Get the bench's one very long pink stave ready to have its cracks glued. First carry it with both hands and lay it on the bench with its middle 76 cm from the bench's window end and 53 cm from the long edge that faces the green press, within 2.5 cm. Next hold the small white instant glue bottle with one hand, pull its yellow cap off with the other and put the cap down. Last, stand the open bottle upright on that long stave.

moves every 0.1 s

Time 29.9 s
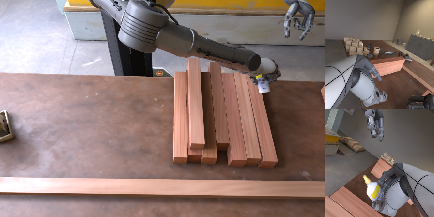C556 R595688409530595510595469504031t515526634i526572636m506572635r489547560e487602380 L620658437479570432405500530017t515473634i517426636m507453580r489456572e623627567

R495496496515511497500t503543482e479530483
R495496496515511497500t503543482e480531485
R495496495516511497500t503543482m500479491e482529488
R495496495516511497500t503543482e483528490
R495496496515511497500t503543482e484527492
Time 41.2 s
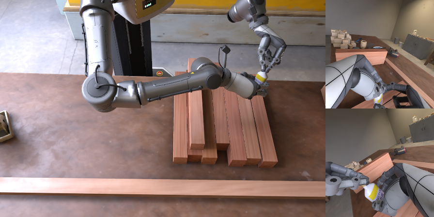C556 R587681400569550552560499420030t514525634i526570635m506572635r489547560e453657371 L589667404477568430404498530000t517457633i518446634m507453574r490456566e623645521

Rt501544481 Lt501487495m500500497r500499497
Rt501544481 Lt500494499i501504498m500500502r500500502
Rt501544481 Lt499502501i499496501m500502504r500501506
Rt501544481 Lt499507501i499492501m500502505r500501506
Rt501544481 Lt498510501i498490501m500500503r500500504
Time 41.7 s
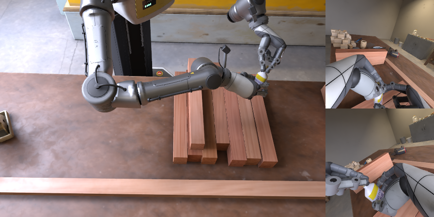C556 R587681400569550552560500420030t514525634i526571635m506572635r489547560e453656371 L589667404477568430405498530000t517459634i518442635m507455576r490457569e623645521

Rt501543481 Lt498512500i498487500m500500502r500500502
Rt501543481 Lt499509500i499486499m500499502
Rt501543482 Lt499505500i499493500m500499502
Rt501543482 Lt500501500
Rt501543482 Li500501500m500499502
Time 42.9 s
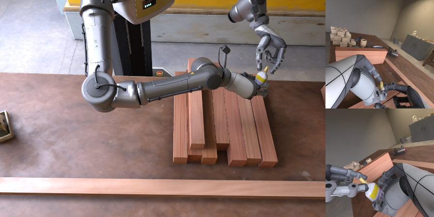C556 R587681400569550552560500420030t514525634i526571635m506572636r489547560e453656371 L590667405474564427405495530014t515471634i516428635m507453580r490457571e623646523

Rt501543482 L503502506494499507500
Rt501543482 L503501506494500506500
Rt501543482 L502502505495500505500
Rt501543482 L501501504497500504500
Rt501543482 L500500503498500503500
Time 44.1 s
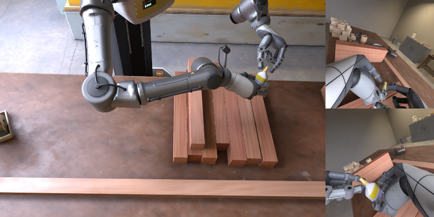C556 R587681400569550552560500420030t514525634i526571635m506572636r489547560e453656371 L591668406470556423405490529010t516468634i517432636m507453581r490457571e623652530

Rt500543482 L496498498502500495500t500496500i500505500
Rt500543482 L497498499t500497500i500505500
Rt500543482 L498498500501500498500t500497500i500505500e501495497
Rt500543482 Lt501496500i501506500
Rt500543482 Li501506500
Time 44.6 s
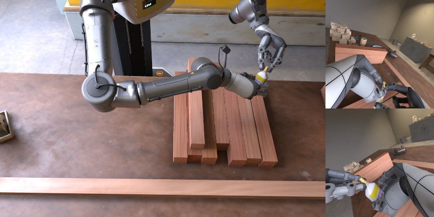C556 R587681400569550552560500420030t514525634i526571635m506572636r489547560e453656371 L590668406472559424405493529001t516463634i517438636m507453581r490457571e623650527

Rt500543482 Lt500496500i500501499
Rt500543482 Lt500498499i500505498m500500499
Rt500543482 Lt500495498i501507497m500500497r500499498
Rt500543482 Lt500496498i501508498m500500496r500500497
Rt500543482m500479490 Lt500495499r500500497
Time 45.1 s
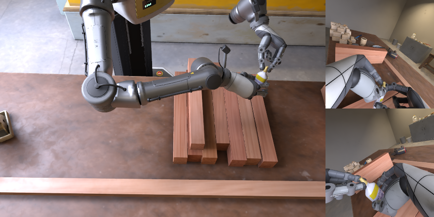C556 R587681400569550552560500420031t514525634i526571635m506572636r489547560e453656371 L590668406472559424405493529000t516463634i517440636m507453577r490457569e623650527

Rt500543482 Lt500495499m500500497r500500497
Rt500543482 Lt500495499i501506498m500500497r500500497
Rt500543482m498479491 Lt500494498m500500497r500499497
Rt500543482 Lm500500497
Rt500543482
Rt500543482
Rt501543482
Rt501543482
Rt501543482 Lt501491497i502509497m500500499r499499499
Rt501543482 Lt501489497i502511496m500499497r500499498
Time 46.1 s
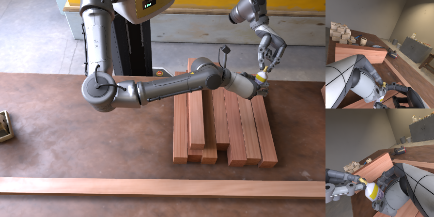C556 R587681400569550552560500420030t514525634i526571635m509573636r489547560e453656371 L590668406472559424405493529000t516463634i518440636m507452572r489455564e623650527

Rt501543482 Lt501489497r500499497
Rt501543482m497479490 Lt501489497m500499497
Rt501543482 Lt501489497r500499498
Rt501543482
Rt501543482m499478490
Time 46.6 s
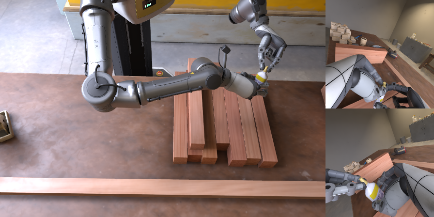C556 R587681400569550552560500420030t514525634i526571635m507572636r489547560e453656371 L590668406472559424405493529000t516462634i518440636m507451568r489454560e623650527

Rt501543482
Rt501543482
Rt500538486i497481494m498482492 Lt501486496i502514495
Rt499531490i497485495m498485494 Lt501485495i502515494
Rt498527492i497487496m499487495 L499498501t502485495
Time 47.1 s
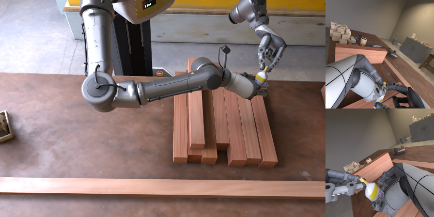C556 R587681400569550552560500420031t514525634i526571636m507572636r489547560e453656371 L590668406472559424405493529000t517462634i517440636m507451568r489454560e623650527

Rt497524493i498488496m499488495 L500496501t502485495
Rt497522494i499490497m499489496 L500490502t502485495
Rt497521494m499490496 L501482503t502485495
Rt497519495i499490497m500490496 L508477503t500492497i501508497
Rt497518496i499491498 L520477503501501499500t500494498e505476509
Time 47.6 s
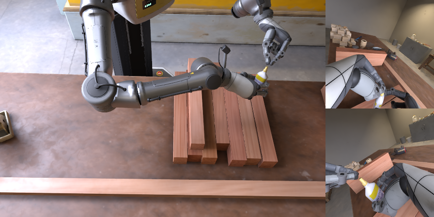C556 R587681400569550552560500420032t514524634i526571635m508573635r489547560e453656371 L593660406472559424405493530000t518457632i518447633m507451568r489454560e624646528

R496499497500501500500t497518496m500491497 L532485502503503497500t499505502i499494502m500502510r500503509
R489499490500504499500t497518496i498492498m499492497 L542497501504503496500t500501502i500498502m500502512r500503511
R489499491t497518496 L531503500503502497500t500499501
Rt497518496i499493498 Lt501496500i500502500
Rt497518496 L501500501
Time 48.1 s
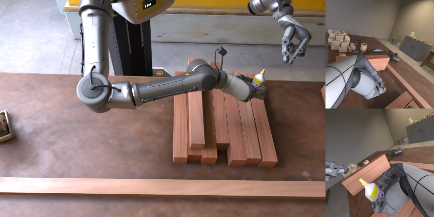C556 R584681397572550549557499418032t514524634i525571635m507572635r489547560e449657371 L607659407472563428406496533000t517458634i518444636m507453580r489457571e626639535

Rt497518496 Lt501494498i501507498m500500499r500500499
Rt497518496 Lt500496498i501506498m500500496r500500497
Rt497518496 L499499501t500496499r500500497
Rt499530491i498487496m499487495r500499501 L496500501t500498499i500502499m500500498
Rt502544482i497480493m499480491 L491501502499500500500t500502499i499492501m500500502r500500501
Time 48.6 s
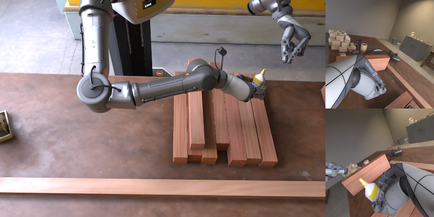C556 R584681397572550549557500418031t514524634i525571635m507572635r489546561e449657371 L606659407472563428406496533000t517460635i518447635m507453576r489457568e626639535

Rt502545482i497479493m499479491 L486502503499499501500t499508499i498484501m500500503r500500503
Rt502545481i497478492m498478490 L482503504499499501500t499509500i498483501m500500503
Rt502544481r500501499 L479504504498499501500i499488499
Rt502544481 L476505504498499501500
Rt502544481 L475506503498499501500
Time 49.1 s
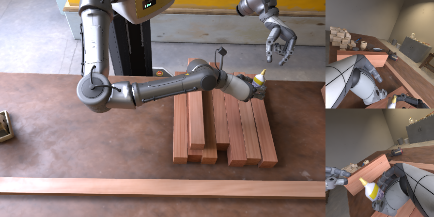C556 R584681397572550549557500418031t514525634i525571635m507572635r489547560e449657371 L596662409473561425405495531011t515469634i517430635m507453580r489457571e625644532

Rt502544481 L477506502498499501500t500501500e497511490
Rt502544481 L481507498
Rt502544481 L487508493
Rt502544481 L491509491500499500500
Rt502544481 L494508491
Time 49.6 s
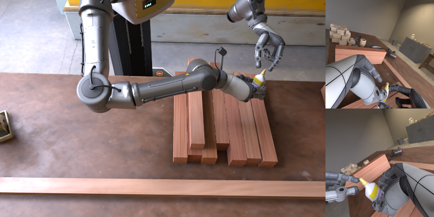C556 R584681397572550549557500418031t514525634i525571635m507572635r489547560e449657371 L588666405473559424405495530012t515469634i517430635m507453580r489457571e623650526

Rt502544481 L496506492
Rt502544481 L497504494
Rt502544481 L498503497
Rt502544481
Rt502544481
Rt502544481 L499499501
Rt502544481
Rt502544481 L499498500t501496500i500504500
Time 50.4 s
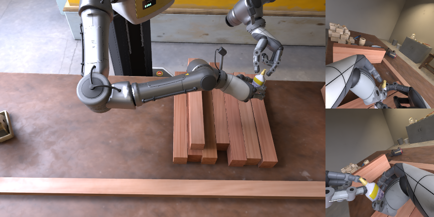C556 R584681397572550549557500418031t514525634i525571635m507572635r489547560e449657371 L587668403473559424405495529012t515469634i517430635m507453580r489457571e621653523

Rt502544481 L500498500t501495500i500505500
Rt502544481 L500498500i500505500
Rt502544481 Lt501496500i501505500
Rt502544481 Lt501496500i501505500
Rt502544481 Lt501496500i501505500
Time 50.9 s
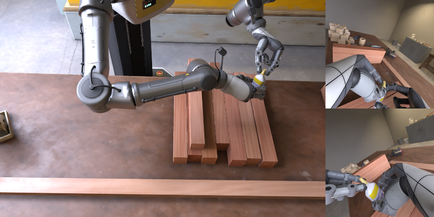C556 R584681397572550549557500418031t514525634i525571635m507572635r489547560e449657371 L587668403473559424405495529002t516463634i517437636m507453580r489457571e621652522

Rt502544481 Lt500496500i500505500
Rt502544481 Lt500497499i500504499
Rt502544481 Lt500495498i500506497m500500497r500500497
Rt502544481 Lt500495498i501505497
Rt502544481 Lt501492498i501508498m500500496r500500497
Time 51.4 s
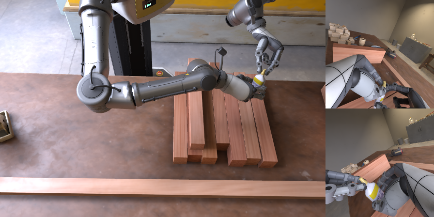C556 R584681397572549549557499418031t514525634i525571635m507572635r489547560e449657371 L588668403473559424405495529000t517462634i517439635m507453578r489457569e621652522

Rt502544481 Lt500492499m500500497r500500497
Rt502544481 Lt500493498m500500497r500500497
Rt502544481 Lt500493498m500500497r500499497
Rt502544482
Rt502544482 Lt500494498i501506498
Rt502544481 Lt500495499
Rt502544481 Lt500497499i500503499
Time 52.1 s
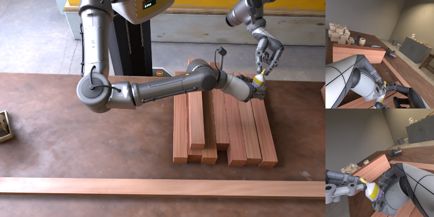C556 R584681397572549549557500418031t514525634i525571635m507572635r489547560e449657371 L588668403473559424405495529000t516462634i517439636m507453573r489456564e622652522

Rt502544481 Lt500499500i500500501
Rt501544481 Lt500500499i500499500
Rt501544482 Lt500501500
Rt501544482 Lt500501500i500499499
Rt501544482 Lt500502500i500498499
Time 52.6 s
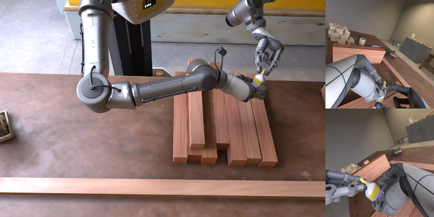C556 R584681397572549549557500418031t514525634i525571635m507572635r489547560e449657371 L587668403473559424405495529002t516463634i517438636m507453573r489456564e621652522

Rt501544481 Lt499503500i499496500
Rt501544481
Rt501544481 Lt500501500m500500502r500501502
Rt501544481 Lt500499500i500499500m500499503r500501504
Rt501544481 L499499500m499499504r500501505
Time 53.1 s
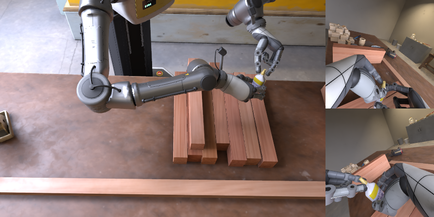C556 R584681397572550549557500418031t514525634i525571635m507572635r489547560e449657371 L587668403473559424405495529006t516465634i517434636m507452575r489457567e621652522

Rt501544481i498478493 L499499499m499499503r500500504
Rt501544481m499477490 Lm500500502r500500503
Rt501544481 Lm500500502
Rt501544481 Lm500500502
Rt501544481 Lm500500502
Rt501544481 Lt500499500i500502500m500501502
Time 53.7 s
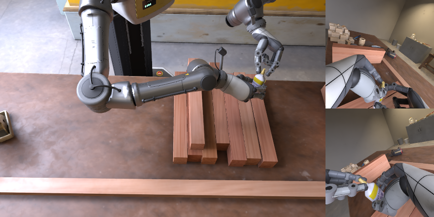C556 R584681397572550549557500418030t514525634i527571636m509573635r489547560e449657371 L587668402473559424405495529006t516465635i517434636m507452579r489457571e621652522

Rt502544481 Lt501496500i501506500
Rt502544481 Lt501494500i501507500
Rt502544481 Lt500499500i501507500
Rt502544481 Lt500497499i500505499
Rt502544481 Lt501493498i501507497m500500498r500500499
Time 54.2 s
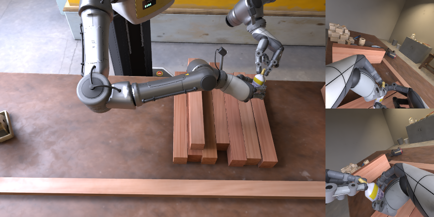C556 R584681397571550549557500418030t514525634i527571636m509573636r489547560e449657371 L587668402473559424405495529001t516464635i517440637m507453580r489457571e621652522

Rt502544481 Lt501490497m500500496r500500497
Rt502544481 Lt501491498
Rt503544481 Lt501492498m500500497r500500497
Rt503544481 Lt501493498i501507498m500500497r500500497
Rt503544481
Rt503544481 Lt501493498m500500497r500499497
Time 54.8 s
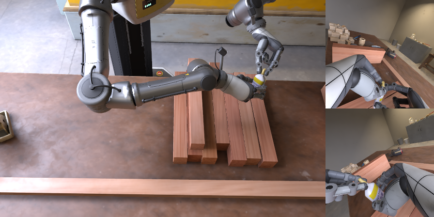C556 R584681397571550549557500418030t514525634i527571636m509573636r489547560e449657371 L587668402473559424405495529000t516463635i517440636m507453574r489456565e621652522

Rt503544481 Lt501494498i501506498
Rt503544481 Li501505498r500499499
Rt503544481
Rt504544481m496476489 Lm500500501r500500501
Rt504544481 Lt501493498i501506498
Rt504544481 Lt501492498i501507498m500500499r500499500
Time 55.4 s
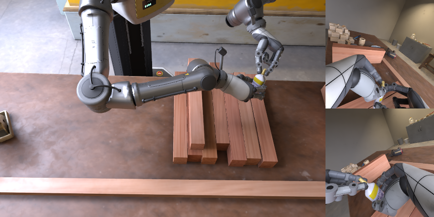C556 R584681397572550549557499418031t514525634i526571636m506572636r489547560e449657371 L587668402473559424405495529000t516462634i518439636m507453573r489456565e621652522

Rt504544481i496478492 Li501508498r500499499
Rt504544481m500477489 Lt501493498r500499498
Rt504544481 Lt501494498i501509497m500500499
Rt504544481
Rt504544481
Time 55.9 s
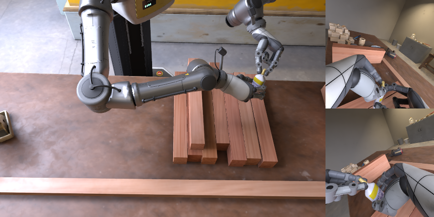C556 R584681397572550549557499418031t514525634i526571636m508572635r489547560e449657371 L587668402473559424405495529000t516462634i518440636m507452570r489454562e621652522

Rt504544481 Lt501489497i502511496m500499498r500500499
Rt504544481 Lt501488497i502512496r500499498
Rt504544481 Lt501488497m500499497
Rt504544481 Lt501488497
Rt504544481 Lt501488497r500500499
Rt504544481 Lt501489496
Rt504544481 Lt501489496
Rt504544481
Rt504544481
Rt504544481
Rt504544481
Rt504544481
Rt504544481
Rt504544481
Rt504544481 Lt502483494i503518492
Rt504544481 Lt502480493i504521491
Rt504544481 Lt502479493i503521491
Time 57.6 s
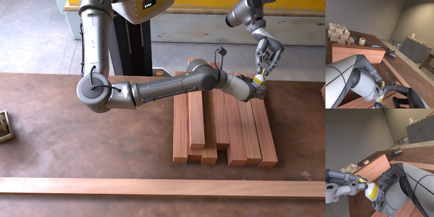C556 R584681397572550549557499418031t514525634i526571636m508572635r489547560e449657371 L587668402473559424405495529000t517461634i519440636m507451568r489454560e621652522

Rt504544481 Lt502479492
Rt504544481 Lt503475490i498525488
Rt504544481 Lt504472487i494523487
Rt504544481 Lt505469485i498527484
Rt504545481i497479492 Lt504468483i505529482
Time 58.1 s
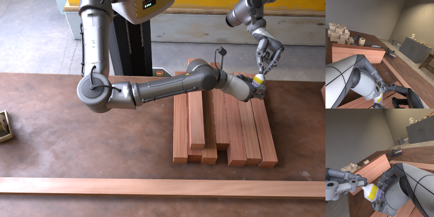C556 R584681397571550549557499418030t514525634i526570636m508572635r489547560e449658371 L587668402473559424405495529000t518456633i519447634m507451568r489454560e621652522

Rt504545481 Lt504466482i506531480
Rt504545481m498478490 Lt502483493i503516492
Rt505545481i497480493 Lt500501500i501500500
Rt505545481 Li500499500
Rt505545481 Li500499500
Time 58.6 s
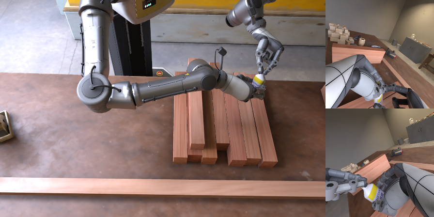C556 R584681397571550549557499418030t514525634i526570636m508572635r489547560e449657371 L587668402473559424405495529000t517458633i519445634m507451568r489454560e621652522

Rt505545481 Lt500501500i500499500m500500501r500500501
Rt505545481 Lt499503500i499496500m500500502r500501502
Rt505545480 Lt499507500i498490500m500502504r500502505
Rt505545480 Lt498510500i497485500m500501504r500501506
Rt505545481 Lt499508501i497485501m500503505r500501506
Rt505544481i497479492 Li498492501m500502505r500501505
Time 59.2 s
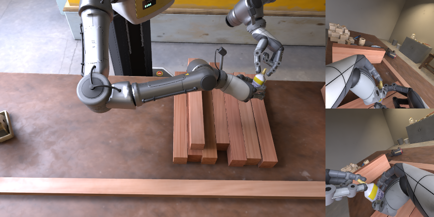C556 R584681397571550549557499418030t514525634i526570636m508572635r489547560e449657371 L587668402473559424405495529010t516468634i516429635m507453573r489455567e621652522

Rt505544481 Li500500501r500501504
Rt505544481 Lm500500502
Rt505544481 Lm500499502
Rt505544481 Li500502500
Rt505544481 L500499501499500501500m500499502
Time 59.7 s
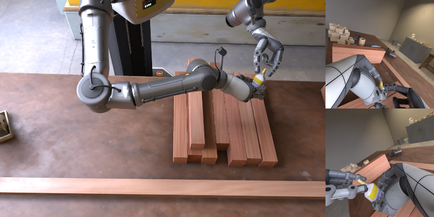C556 R584681397571550549557500418030t514525634i525570636m507572635r489547560e449657371 L587668402473559424405495529012t515469634i516429636m507454578r489456571e621652522

Rt505544481 L501500503497500503500
Rt505544481 L502502505496500505500m500499502e500507510
Rt505544481 L503502506495500506500e500508512
Rt505544481 L503502505495500506500e499509511
Rt505544481 L502502504496499505500
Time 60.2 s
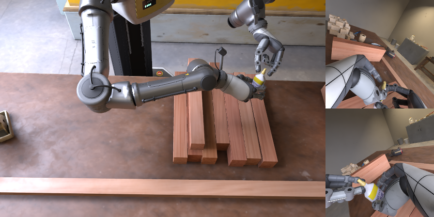C556 R584681397571550549557500418029t514525634i525570636m507571635r489547560e449657371 L589669404468551420405488530012t515469634i516429636m507453580r489456571e621656527

Rt505544481
Rt505544481 L499499501499500501500
Rt505544481
Rt505544481
Rt505544481 Li500501500
Rt505544481 Lt500496500i500505500
Rt505544481 L498499499t501495500i501506500
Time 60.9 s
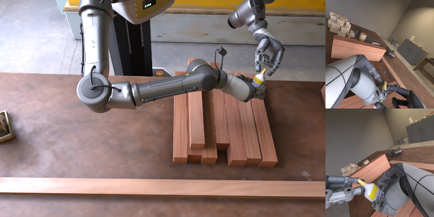C556 R584681397571550549557500418029t515526634i525570635m507571635r489547560e449657371 L589669404468549419405486529010t515469634i516431636m507453580r489456571e621657529

Rt505544481 L497498499i501506500
Rt504544481 Lt501496500i501506500
Rt504544481 L499499500t500496500i500506500
Rt504544481 Lt500496500i500506500
Rt504544481 L500499501t500499500i500503499
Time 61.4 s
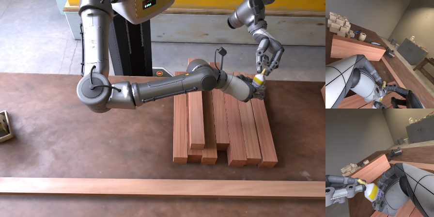C556 R584681397571550549557500418029t515526634i525570635m507571635r489547560e449657371 L588669403468549419405486530001t516463635i517439637m507453580r489456571e621658528

Rt504544481 Lt500494498i501507497m500500498r500500498
Rt504544481 Lt500494498i501506497m500500496r500500497
Rt504544481 Lt501492498i501507498r500500497
Rt504544481i498480493 Lt500493498m500500497r500500497
Rt504544481 Lt500494498m500500497r500500497
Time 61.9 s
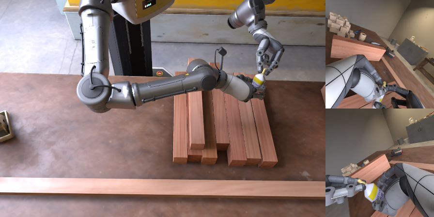C556 R584681397571550549557500418029t515526634i526570635m507571635r489547560e449657371 L588669403468549419405486530000t517461634i517440636m507453576r489456567e621658528

Rt504544481 Lt500495499i501507498m500500497r500500497
Rt504544481
Rt505544481i496481493 Lt500494498m500499498r500499498
Rt505544481
Rt505544481
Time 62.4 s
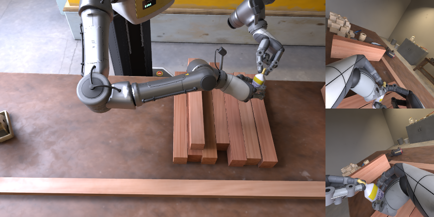C556 R584681397571550549557500418029t514525634i526570635m508571635r489547560e449657371 L588669403468549419405486529000t517461634i517441636m507452572r489455564e621658528

Rt505544481i497480493 Lt501490497i502510496m500500499
Rt505544481 Lt501487496i503514495m500500498r500499499
Rt505544481 Lt501486496m500500497r500499498
Rt505544481 L499499501t501486496i502514495
Rt505544481 Lt501485495m500500498r500499498
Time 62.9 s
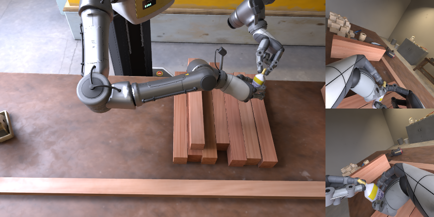C556 R584681397572550549557500418029t515526634i526570636m507571635r489547560e449657371 L588669403468549419405486529000t516462634i519440636m507452569r489454562e621658528

Rt505544481 Lt501485495
Rt505544481 Lt501485495
Rt505544481 Lt501486495
Rt505544481 Lt502486495
Rt505544481 Lt502486495
Rt505544481 L500498501t502485495
Rt505544481 L500496501t502485495
Rt505544481 L500495501t502486496
Rt505544481 L500495502
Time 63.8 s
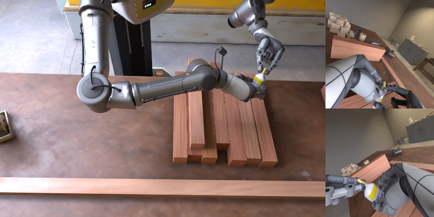C556 R584681397572549549557500418029t515526634i526570636m507571635r489547560e449657371 L589668403468549419405486529000t516462634i518441636m507452568r489453561e621657528

Rt505544481 L500495502
Rt505544481 L500495502t502485495
Rt505544481
Rt505544481m498479491
Rt505544481
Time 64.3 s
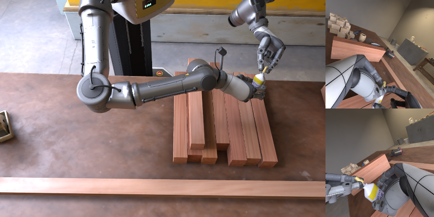C556 R584681397571550549557500418028t515526634i526570636m507571635r489547560e449657371 L589667404468549419405487529000t517462634i518440636m507452568r489453561e621656528

Rt505544481
Rt505544481
Rt505543481 L499498501t502486496
Rt505543481 L500493502t502487496i502514495
Rt504543481 L501488503t502488496i501513495
Rt504543481 L503483504
